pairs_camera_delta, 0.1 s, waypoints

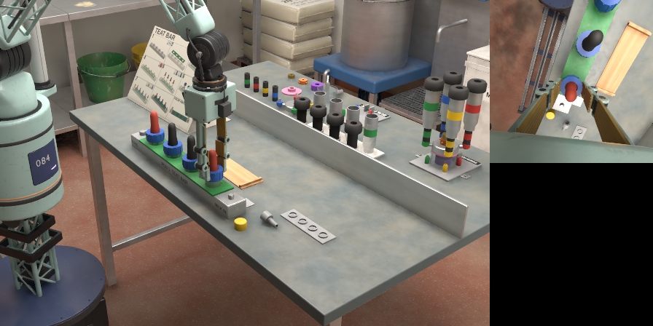R -89 11 1747, 1 88 47, 65 -36 67, 54. Base. Camera 939, 0 -88 -47

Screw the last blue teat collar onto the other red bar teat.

position x=+0 y=+3 z=+2 rotation rx=+0.1 ry=+25.3 rz=+13.6 grip=-3 | base forward=+0 left=+0 turn_left=+0.0
